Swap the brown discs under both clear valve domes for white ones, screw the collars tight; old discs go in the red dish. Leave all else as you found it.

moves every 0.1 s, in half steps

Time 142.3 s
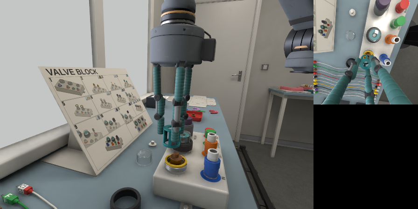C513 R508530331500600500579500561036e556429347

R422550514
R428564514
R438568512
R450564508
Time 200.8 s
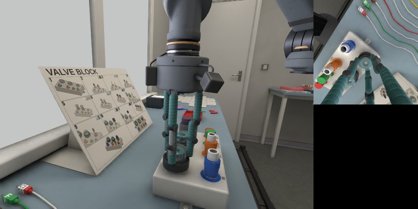C513 R512542330500600500462500407043e555431344

R500502498498456500500
R500502498498460500500
R500502498500474500500
hold
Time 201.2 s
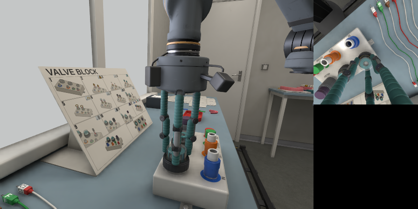C513 R512542330499600500484500401043e555432345

hold
R500502498500498498525
hold
hold
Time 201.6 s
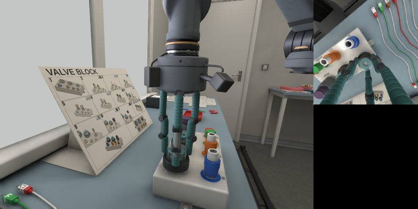C513 R512542329500600500485500401051e555432344

hold
hold
hold
R500502502
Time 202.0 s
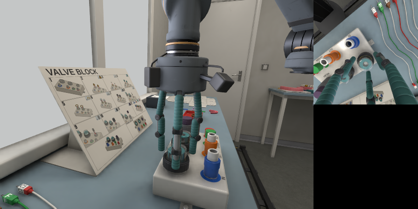C513 R512542330500600500485500401068e555432344

R500508502
R500516500
R500522500
R502520500
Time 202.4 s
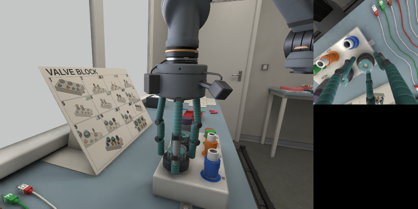C513 R512546330501600500485501401068e554434344

R502512500
hold
hold
R500500500500500502480
hold
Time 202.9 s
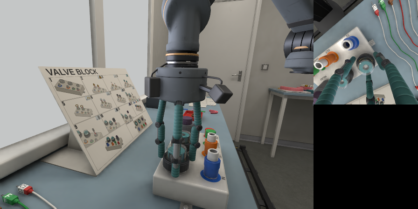C513 R512547330500600500485500401067e553434344

hold
hold
hold
R500500500500496498500
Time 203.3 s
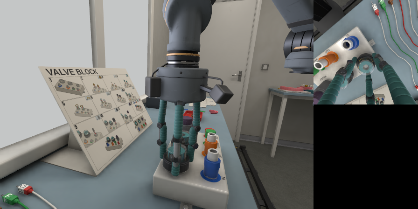C513 R512547330499600500485500401058e553434344

R500500500498466498500
R500500500498434500500
R500500500498418500500
R500500498498422498500
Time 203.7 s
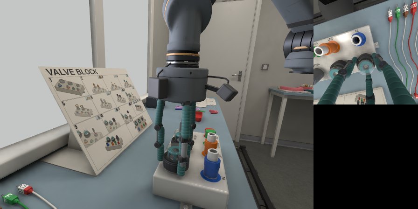C513 R512547330499600501525501403057e554434344

R500500498498450498500
hold
hold
hold
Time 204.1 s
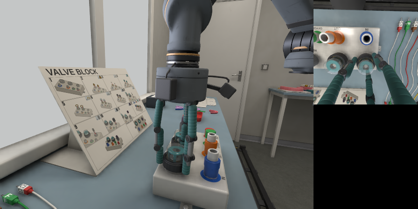C513 R512547330499600501545501411057e554434344

R500500498498534498500
R500500498498568498500
R500500498500582500500
R500500498500582500500
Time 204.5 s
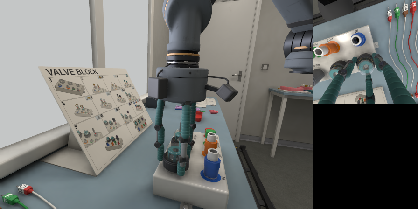C513 R512547330500600500509501400057e553434344

R500500498500584500500
R500500498500584500500
R500500500500554500500
hold
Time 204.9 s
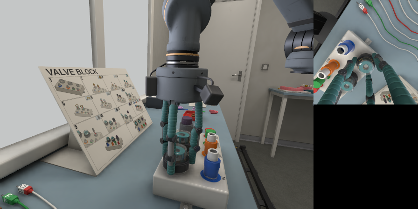C513 R512547330500600500459500409057e553434344

hold
hold
R500500498500520500500
R500500500500538500500
